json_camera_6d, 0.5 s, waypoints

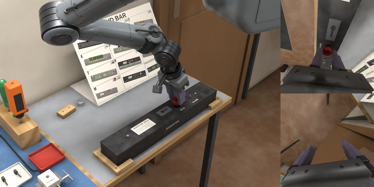R 359 -402 1588, 0 81 58, -100 5 -7, 94. L 129 14 1244, 21 66 72, -69 -43 59, 32. Base. Camera 835, 0 -81 -58
{"right": {"position": [0.359, -0.402, 1.588], "rotation": [0.087, 0.580, -0.810, -0.996, 0.048, -0.073], "gripper": 0.094}, "left": {"position": [0.129, 0.014, 1.244], "rotation": [-0.694, 0.622, -0.363, -0.688, -0.425, 0.587], "gripper": 0.032}, "base": [0.000, 0.000, 0.000]}

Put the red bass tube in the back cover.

{"right": {"position": [0.358, -0.403, 1.588], "rotation": [0.087, 0.580, -0.810, -0.996, 0.047, -0.073], "gripper": 0.094}, "left": {"position": [0.128, 0.018, 1.246], "rotation": [-0.696, 0.620, -0.362, -0.686, -0.427, 0.589], "gripper": 0.000}, "base": [0.000, 0.000, 0.000]}
